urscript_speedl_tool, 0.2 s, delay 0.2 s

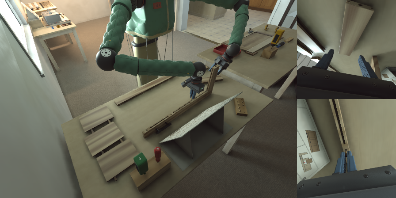R 246 687 720, 0 100 0, -59 0 81, 6. L 468 704 1000, -53 84 -10, 18 0 -98, 71. Base. Camera 782, -5 69 72, 100 7 0

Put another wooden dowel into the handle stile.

speedl(in_tool([-0.001, -0.005, 0.030, 0.00, 0.00, 0.00]), a=5) # right
rq_move(255) # right
speedl(in_tool([0.000, 0.000, 0.000, 0.00, 0.00, 0.00]), a=5) # left
rq_move(91) # left
set_base([0.000, 0.000, 0.00])
